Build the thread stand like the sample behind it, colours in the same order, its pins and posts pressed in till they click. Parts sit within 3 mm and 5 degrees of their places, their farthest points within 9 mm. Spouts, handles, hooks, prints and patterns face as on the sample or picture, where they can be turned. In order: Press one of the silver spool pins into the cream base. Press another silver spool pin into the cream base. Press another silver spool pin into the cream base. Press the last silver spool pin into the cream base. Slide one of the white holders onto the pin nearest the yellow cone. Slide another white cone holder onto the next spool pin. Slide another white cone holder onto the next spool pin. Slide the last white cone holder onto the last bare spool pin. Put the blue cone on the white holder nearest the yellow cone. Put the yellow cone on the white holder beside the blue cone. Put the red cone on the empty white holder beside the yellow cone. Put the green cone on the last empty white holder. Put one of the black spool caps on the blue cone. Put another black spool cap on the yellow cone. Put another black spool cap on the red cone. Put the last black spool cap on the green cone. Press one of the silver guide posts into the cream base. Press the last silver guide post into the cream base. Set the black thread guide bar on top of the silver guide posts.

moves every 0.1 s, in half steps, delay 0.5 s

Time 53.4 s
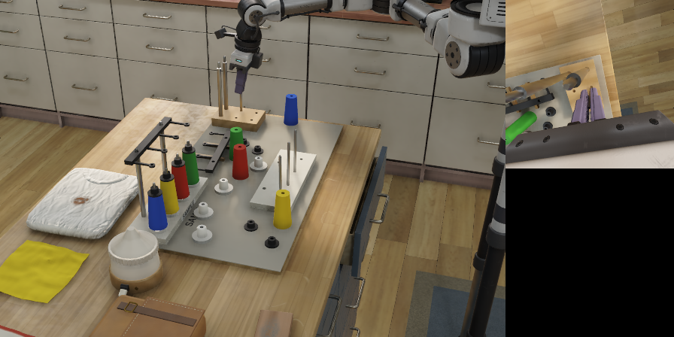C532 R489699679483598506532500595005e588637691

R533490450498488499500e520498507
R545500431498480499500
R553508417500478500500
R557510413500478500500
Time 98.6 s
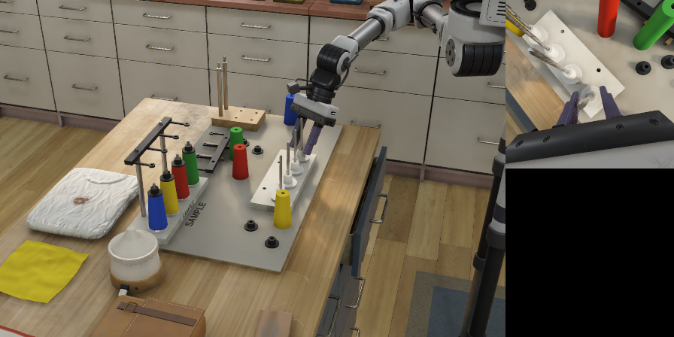C532 R527708614466589470434500575037e608646697

R491472571502536497500
R493496575504538495500
R494512574502538494500
R494520574502538494500
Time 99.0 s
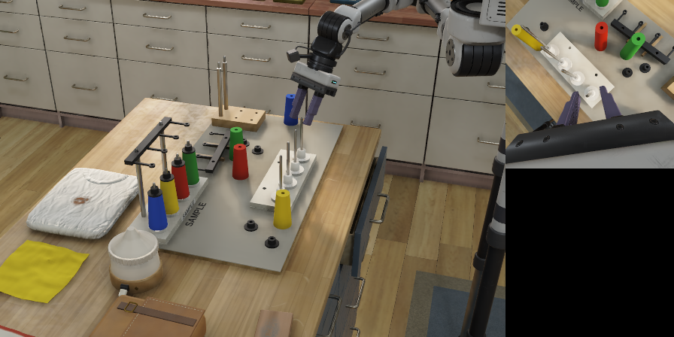C532 R527688616465589472437499578038e610634697

R496522575502538494500
R496522575502538494500
R496520575502538494500
R496522575502538494500
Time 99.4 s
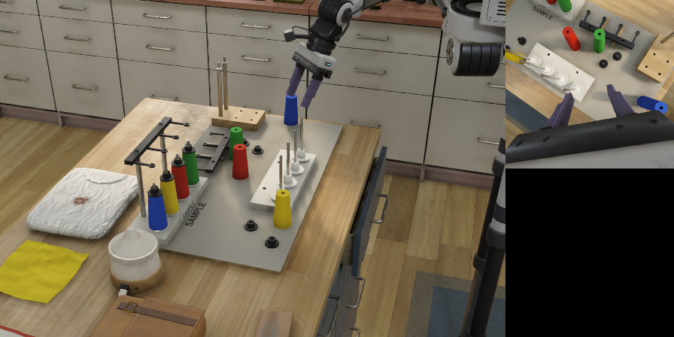C532 R525683631462591484459499591062e618628696

R497520573501538496500
R497522573501538496500
R497520573501538496500
R496520570499536494500
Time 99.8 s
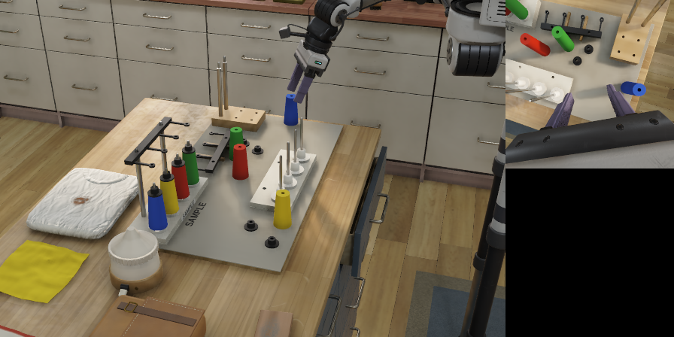C532 R524688647463593494485500599062e623627696

R499516554499530494500
R499512537500520497500
R499504517501510498500
hold
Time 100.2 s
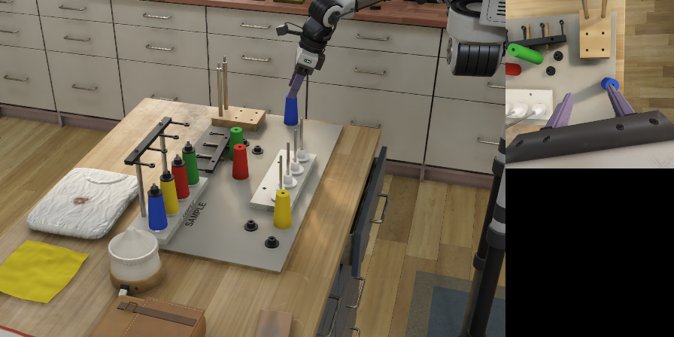C532 R524693664467594506517500599062e625626696

R500500500
hold
R500504500
R498520499
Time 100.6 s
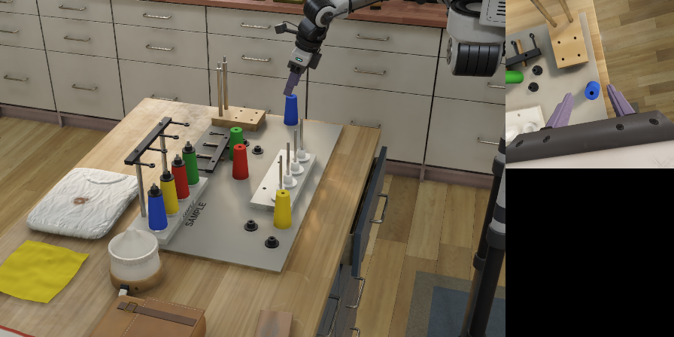C532 R524695672470595510532500595062e625626696

R498540499
R498552499
R500556500
R501544498
R500528500
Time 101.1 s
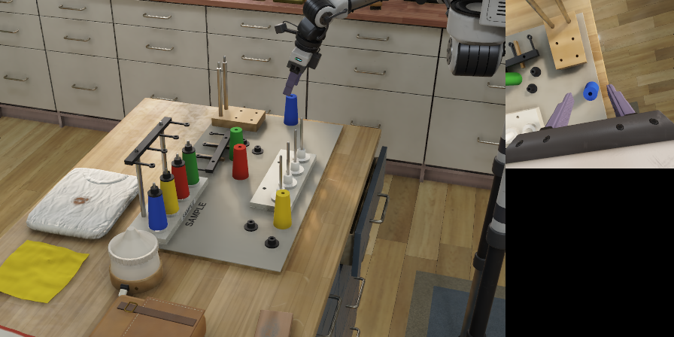C532 R524696673471595510532500595062e625627696

R500512500
R500504500
R500500500500498500500
R500500500500498500466
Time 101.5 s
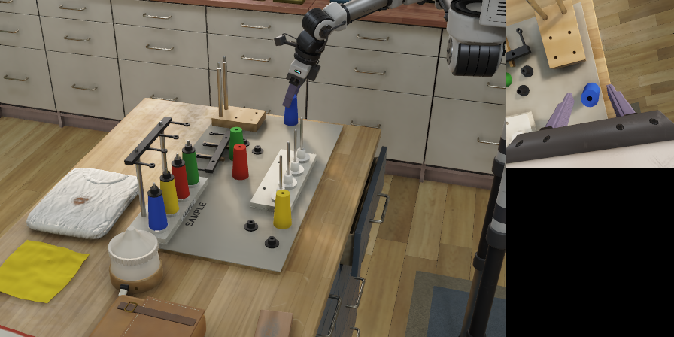C532 R524705673471595510532500595062e623631697

hold
hold
hold
hold
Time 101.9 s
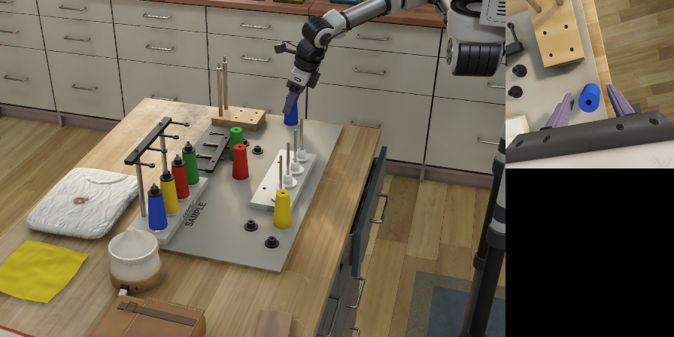C532 R523709672471595510532500595062e623633697

hold
hold
hold
hold
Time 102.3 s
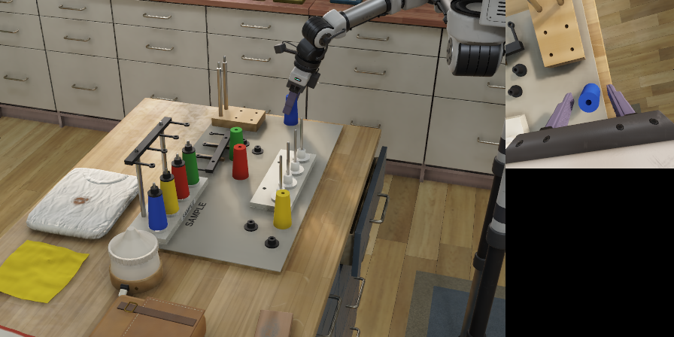C532 R523709672471595510531500595051e623633697

hold
R500484500
R500464500
R500434500
R500410497
R498396493
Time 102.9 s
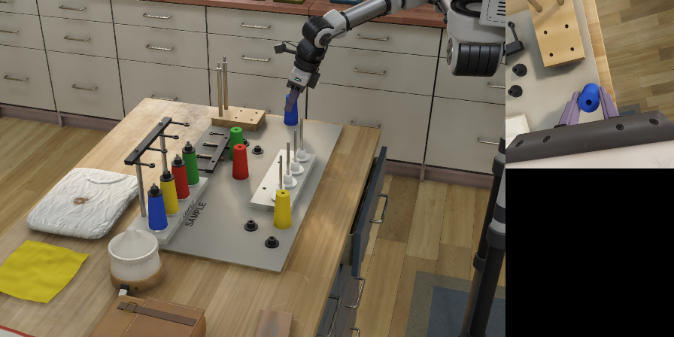C532 R523709672471595510531500595032e623633697

R498396483
R496402466
R495410448500502500500
R492428426e466468489
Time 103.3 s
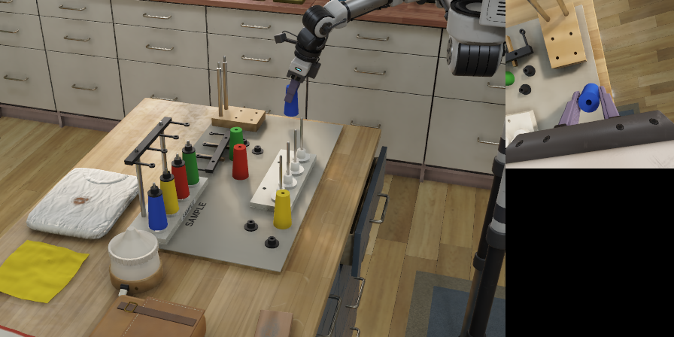C532 R524699672471595510531500595032e624629697

R489448409500500500500e447498497
R490472399e435502496
R488488395e429488488
R490498391e418496485
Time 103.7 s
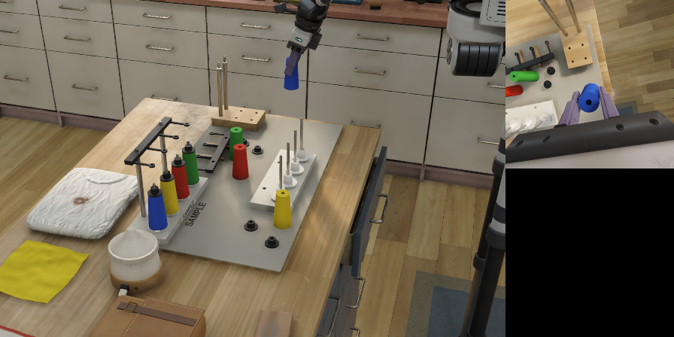C532 R523676666471595510532500595032e624616693

R490504391e410512486
R490508391e407504477
R489506393e408492465
R490506391e401510462
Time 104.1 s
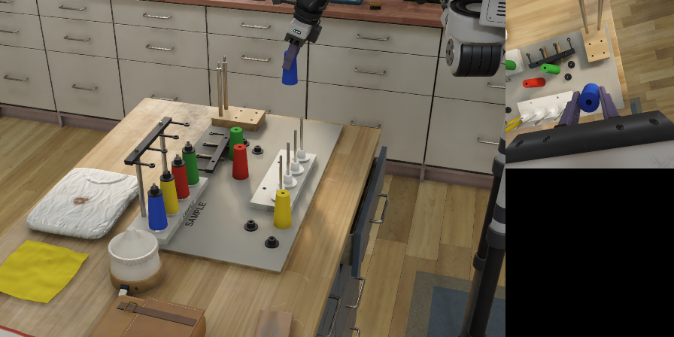C532 R521668648470595510532499595032e615615693

R490506391e398516455
R487508392
R489506393
R490506391e413490426
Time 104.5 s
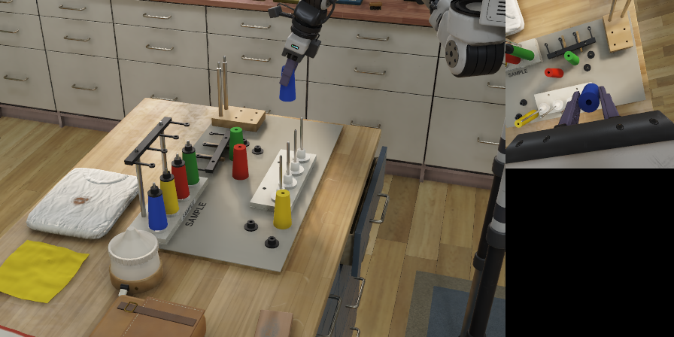C532 R518669625471595510532500595032e596614689

R490506391e409518425
R490506394e414526421
R490506401
R493504424
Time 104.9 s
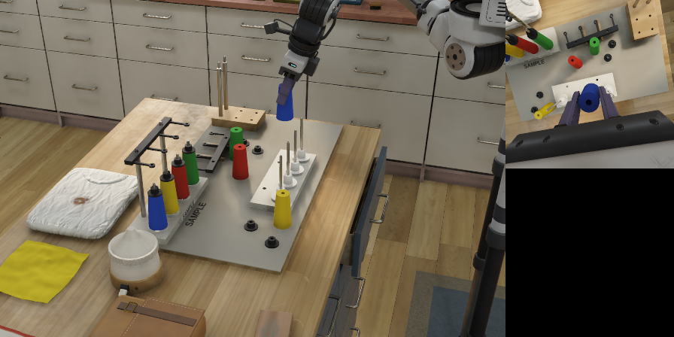C532 R516671603471595510532500595032e576615679

R495502451
R497500478
hold
R500500500
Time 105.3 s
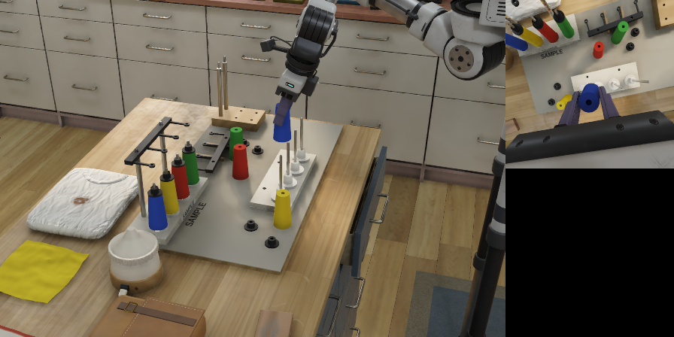C532 R513672580471595510532500595032e557616663

hold
hold
R500506500
R500514500
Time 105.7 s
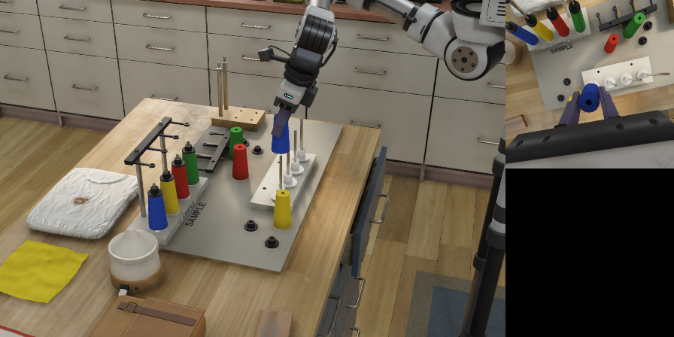C532 R512672571471595510532500595032e550616653

R500520500
R502526501
R502542501
R502560501
R500570500
R500574500
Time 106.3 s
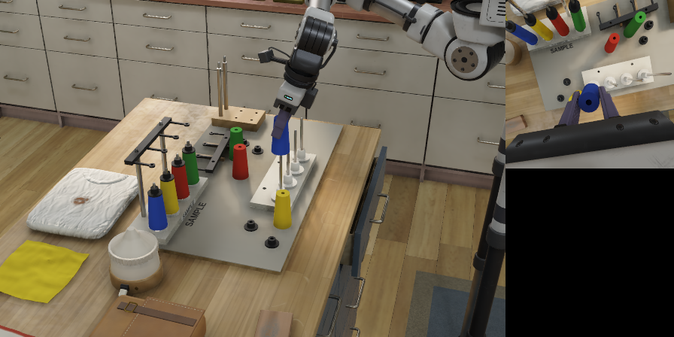C532 R512674571471595510532500595032e550617653

R501570498
R503562500
R502546501
R502532501
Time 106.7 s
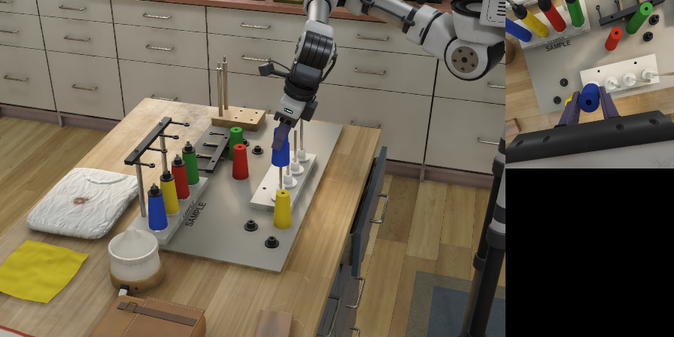C532 R512682571471595510532500595032e549620653

R500522500
R500518500500498500516
R500510500
R500504500500500500500
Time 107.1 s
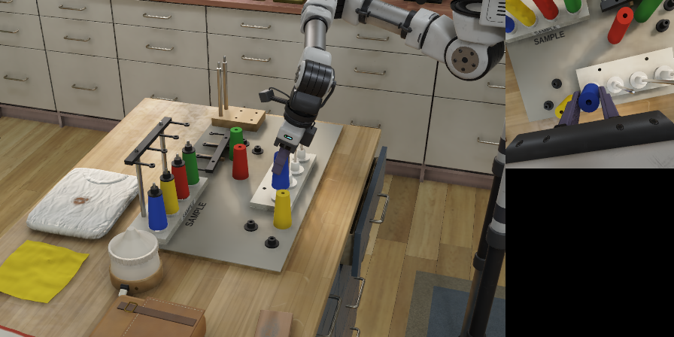C532 R512697571471595510532500595032e546627653

hold
hold
hold
hold
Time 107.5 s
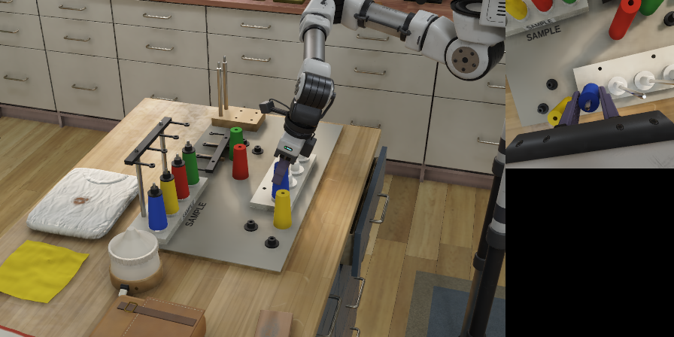C532 R512703571470595510532500595032e546630653

hold
R500482500
R500460500
R500430500
R500408497
R500404487
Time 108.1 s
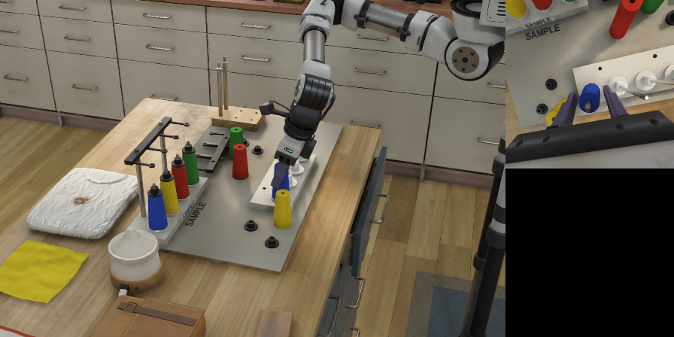C532 R512703571470595510532500595048e545630652

R501418478500502500514
R500450477500506500500
R500482477500512500500
R499512469500522500500
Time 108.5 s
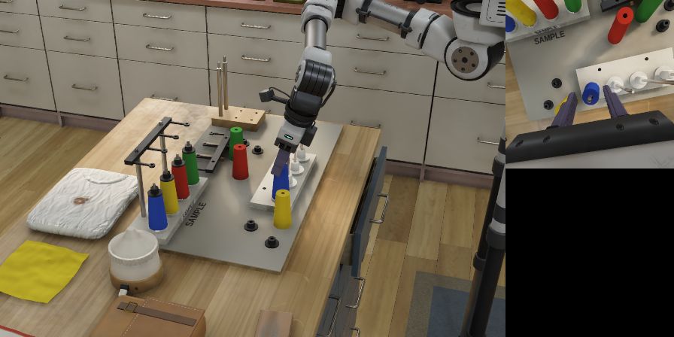C532 R512693571470595510531500595048e547626653

R502532458500530500500
R503556450500534500500
R505572448500534500500
R504566458500526500500
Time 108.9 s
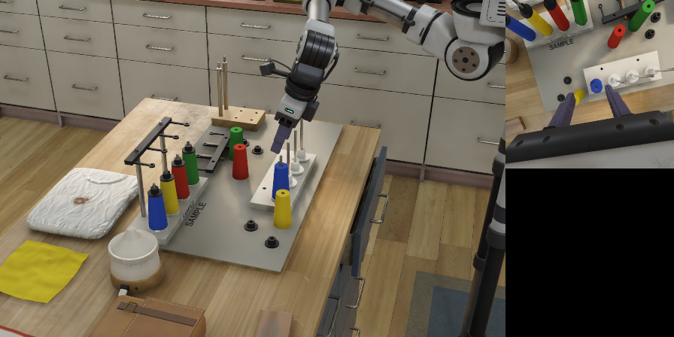C532 R513679567471595511535500594062e547618649

R502546471500516500500
R501522486
R501508496500502500500
hold
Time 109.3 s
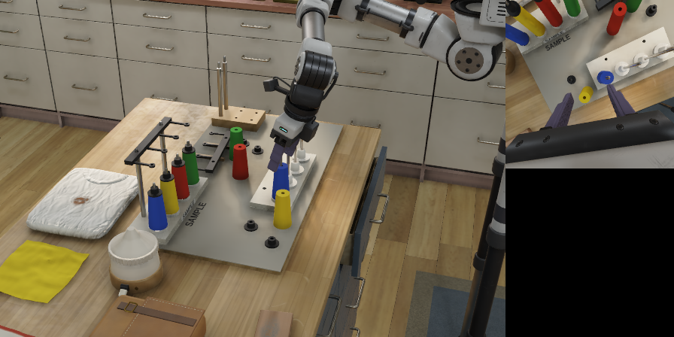C532 R513689557474595517556500583062e540621635

hold
R500518500
R500540500e494526501
R500556500e493534500
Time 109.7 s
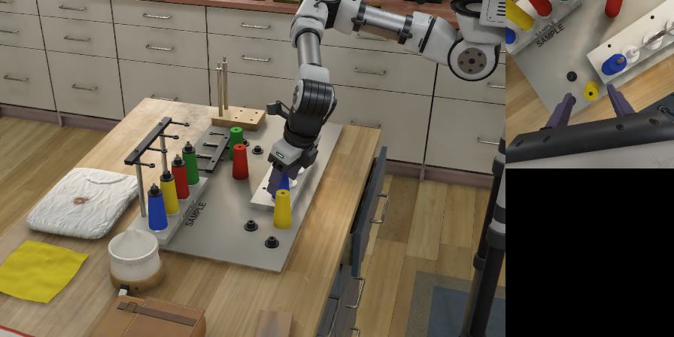C532 R513695553476595519562500578062e537625630

R500556500e493536500
R500542500e495522496
R500528500
R500514500
hold
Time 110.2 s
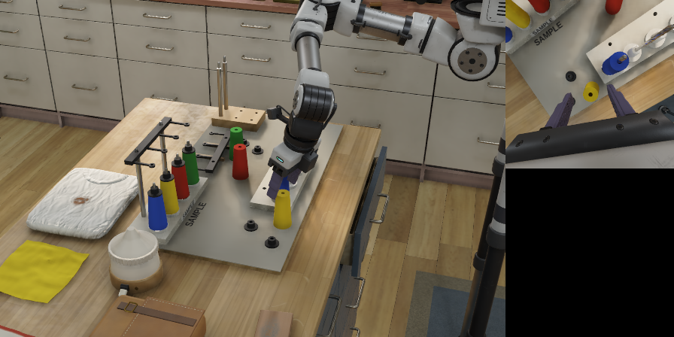C532 R513701553476595519562500578062e536629630

hold
R500498500500500500465
hold
hold
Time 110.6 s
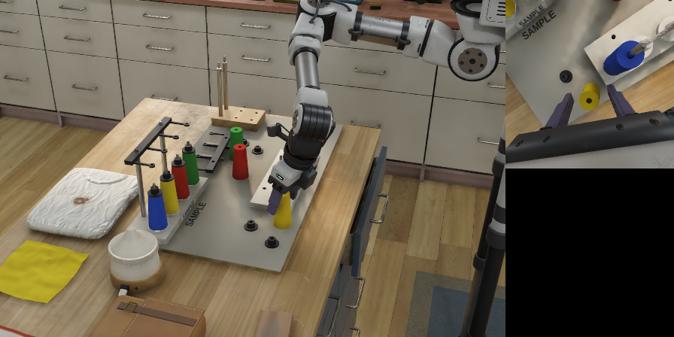C532 R513708553476595519562500578062e536632629

hold
hold
hold
hold
hold
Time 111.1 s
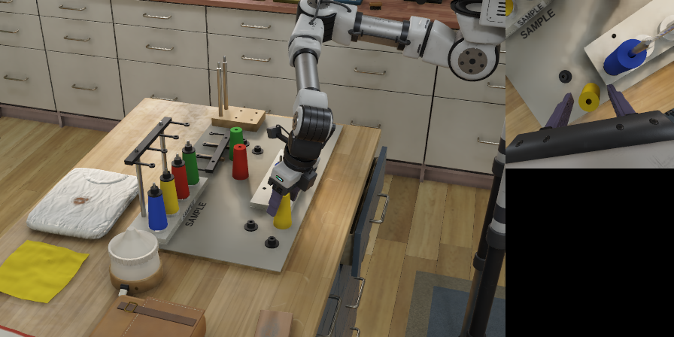C532 R513709553476595519562500578059e536632629

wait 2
R500484500
R500464500
R500434500
R499410502
R499396504
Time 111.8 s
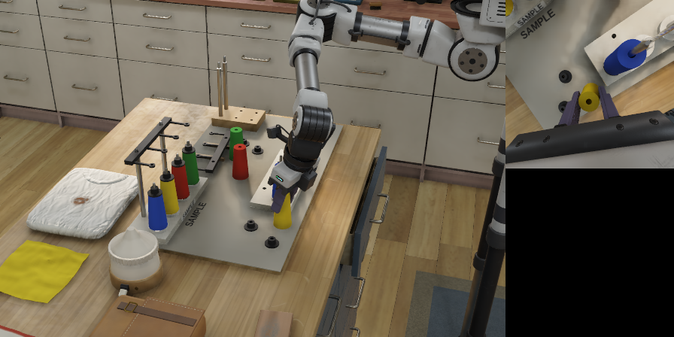C532 R513709553476595519562500578032e536632629

R500394510
R503402520
R504416534500500500500
R505438539500494500500
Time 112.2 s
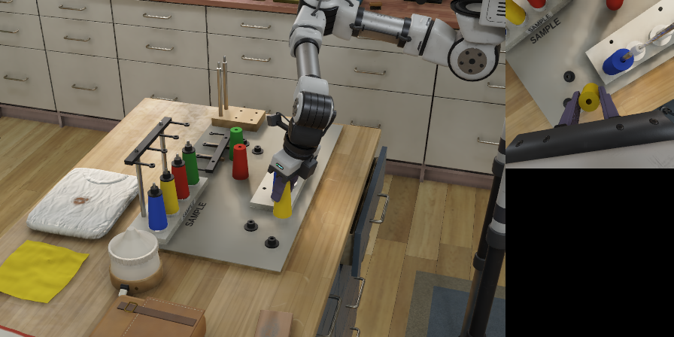C532 R513699553476595519562500578032e536629630

R504460544500486500500
R507474560500476500500e529502570
R509484580500468500500
R511500594500466500500
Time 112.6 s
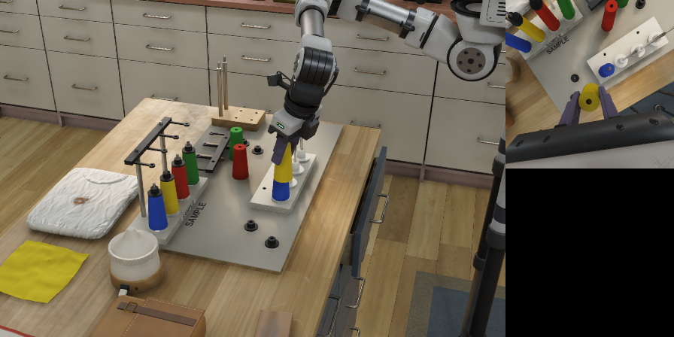C532 R514678556476595519562500579032e540618633

R511512591500468500500
R509516570500476500500
R506512548501486498500
R503506522501494498500
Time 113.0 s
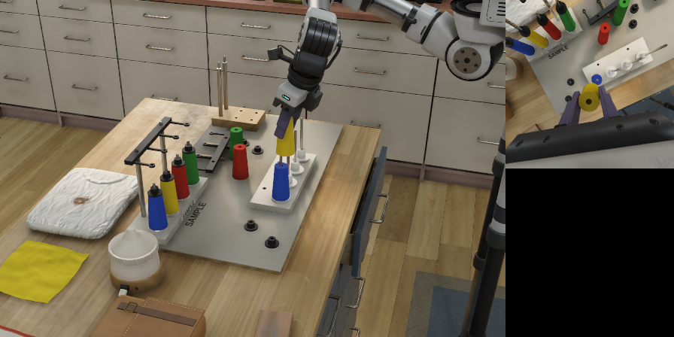C532 R515670567473595516551500586032e546614644

hold
R500500500
hold
hold
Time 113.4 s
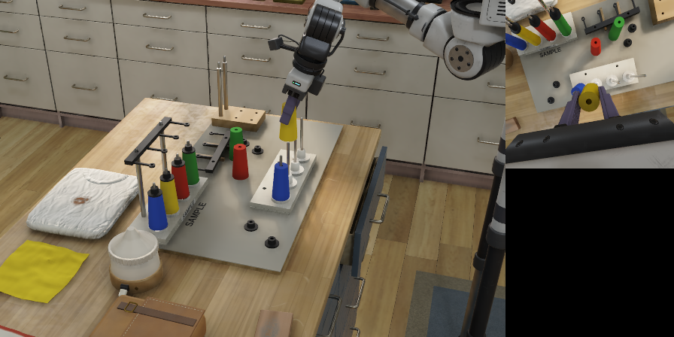C532 R517672584470595510533501594032e557618664

R500506500
R500514500
R500522500
R500526500
R500542500
R500560500
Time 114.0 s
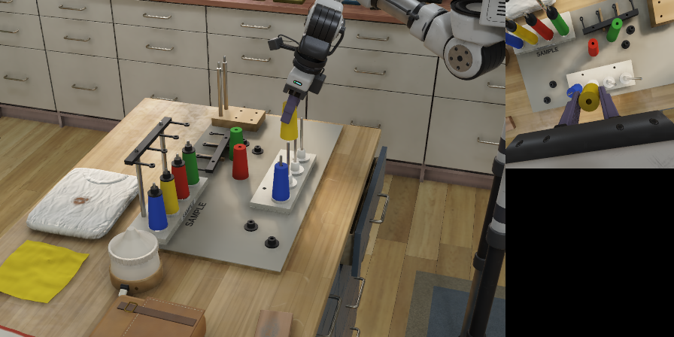C532 R518672586471595510532500595032e559619667

R500572500
R500574500
R500570500
R501562498
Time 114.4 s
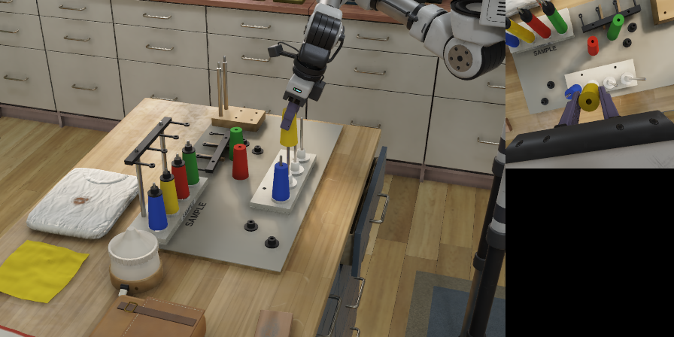C532 R518677586471595510532500595032e559620667

R503546500
R502532501
R500522500
R500518500500500500516
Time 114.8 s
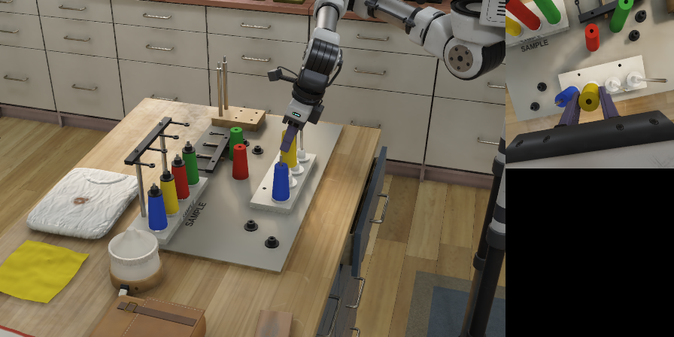C532 R517692586471595510532500595032e557627667

R500510500
hold
hold
hold
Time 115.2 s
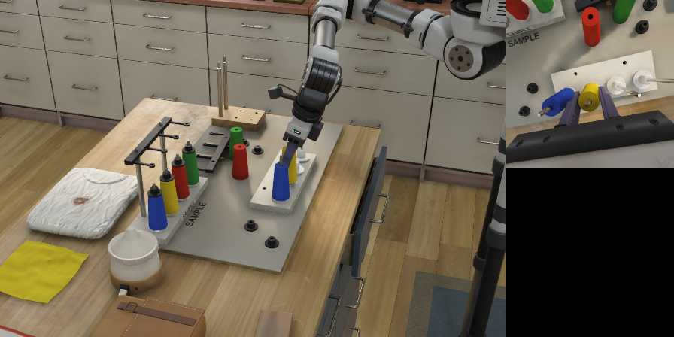C532 R517702586470595510532500595032e555632667

hold
hold
hold
R499488502
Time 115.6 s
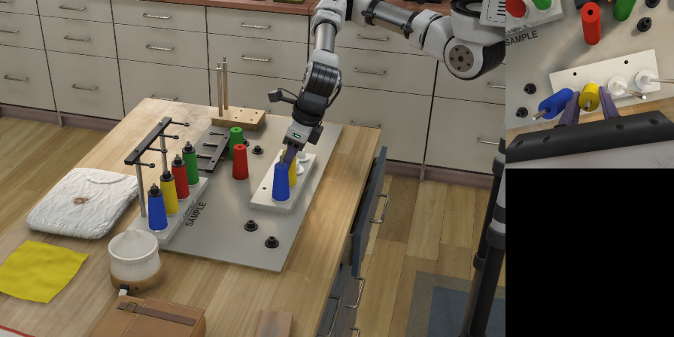C532 R517703586471595510532500595041e555633667

R499472502
R491448505
R479432511500500500514
R459440524
R440462535
R426492544e509512512
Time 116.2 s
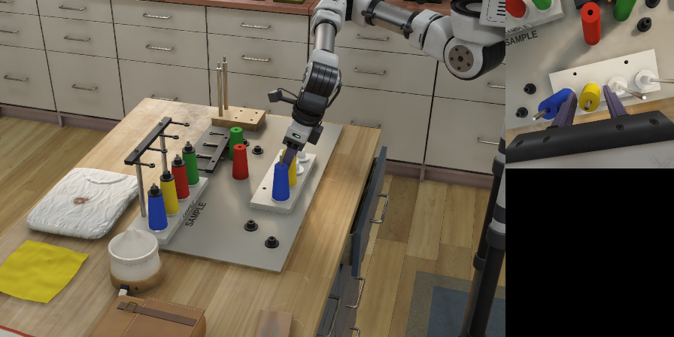C532 R517702586471595510532500595048e555632667

R422514546
R423528544
R430528542
R447524533
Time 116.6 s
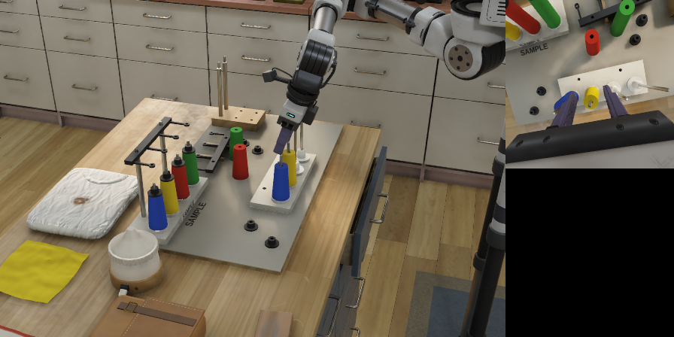C532 R513690589470595510532500595055e558627668

R467516520
R484506508
hold
hold
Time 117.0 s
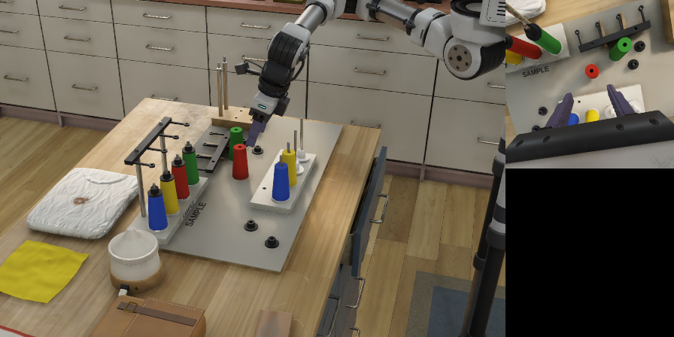C532 R497692598471595510532500595062e559630670

R500500500
R500504500
R500520500
R500540500
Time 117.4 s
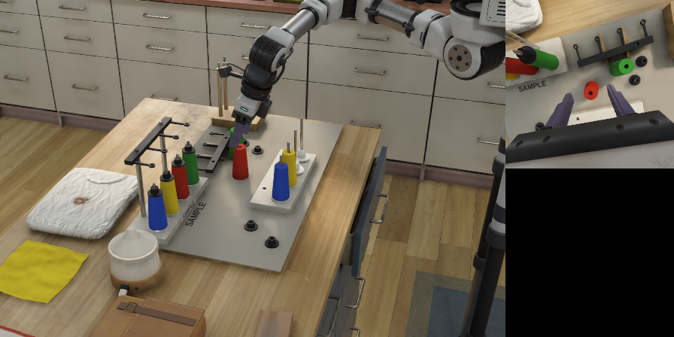C532 R490695603471595510532500595062e559633670

R500554500
R502558501
R500544500
R500528500
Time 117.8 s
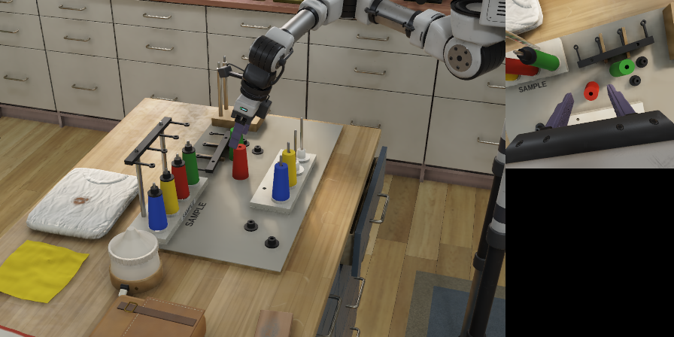C532 R489696603471595510532500595062e559633670

R500512500
hold
hold
R500500500500500500465
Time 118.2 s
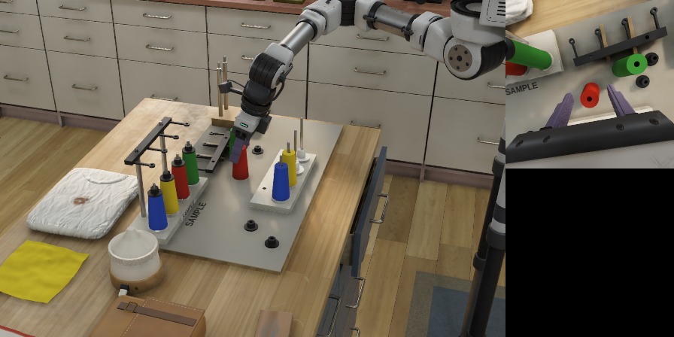C532 R489707603471595510532500595062e558639670

hold
hold
hold
hold
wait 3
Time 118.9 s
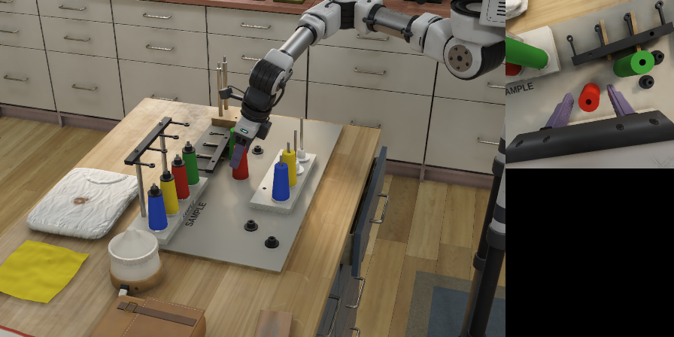C532 R489709603471595510532500595062e558639670

hold
hold
R500486500
R500468500
